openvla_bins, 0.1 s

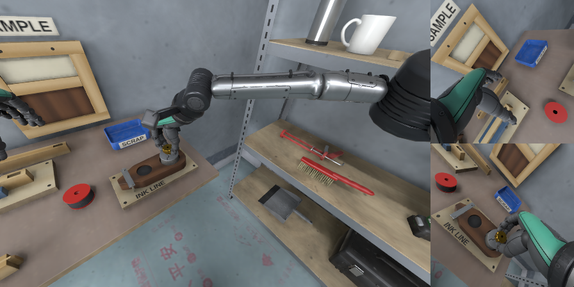R -134 14 455, -6 77 64, -81 -41 42, 23, tips 14 28 124, 24 66 126, 6 66 126, -10 40 60, -21 40 54. L -417 -16 340, -7 77 64, 23 64 -74, 96, tips 15 12 123, 21 -106 124, 4 -106 125, -13 -107 122, -28 -104 102. Base. Camera 392, 7 -76 -64

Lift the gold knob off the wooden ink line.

128 128 128 131 103 107 21 128 128 128 128 128 128 128 128 128 128 128 128 128 128 128 128 128 128 128 128 128 255 128 128 128 128 128 128 128 128 128 128 128 128 128 128 128 128 128 128
